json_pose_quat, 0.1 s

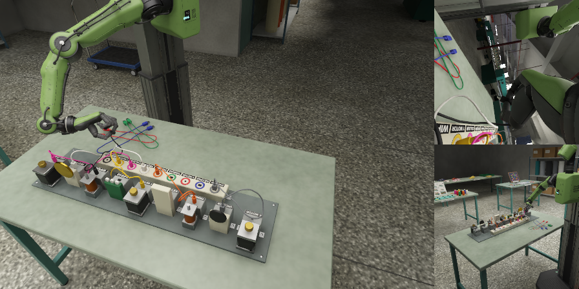R 194 -496 157, 75 35 -56, -5 87 49, 1, tips 18 34 106, 19 57 107, 7 45 63, -10 43 55. Base. Camera 1028 -827 796, -51 56 -66, 74 67 -1
{"arm": {"position": [0.194, -0.496, 0.157], "rotation": [0.402, 0.083, 0.880, 0.239], "gripper": 0.001, "thumb": [0.018, 0.034, 0.106], "index": [0.019, 0.057, 0.107], "middle": [0.007, 0.045, 0.063], "ring": [-0.010, 0.043, 0.055]}, "base": [0.000, 0.000, 0.000]}

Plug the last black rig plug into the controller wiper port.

{"arm": {"position": [0.192, -0.520, 0.143], "rotation": [0.486, 0.054, 0.859, 0.152], "gripper": 0.000, "thumb": [0.018, 0.040, 0.102], "index": [0.020, 0.051, 0.104], "middle": [0.007, 0.046, 0.062]}, "base": [0.000, 0.000, -0.001]}
